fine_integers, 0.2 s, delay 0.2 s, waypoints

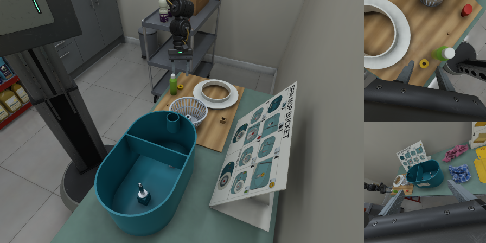R 442 -198 460, 47 69 -55, 66 -69 -30, 110. L 223 538 95, 27 -20 -94, -58 -81 0, 55. Base. Camera 931 16 705, -54 41 -74, 60 80 0
44208,-19808,46047,-22372,-7066,-9849,11000,22326,53791,9508,28530,-9099,4904,5494,0,0,0

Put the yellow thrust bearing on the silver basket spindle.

44160,-19870,46031,-22366,-7065,-9854,11000,22272,53734,9101,28557,-8996,5153,5494,-1,0,-1
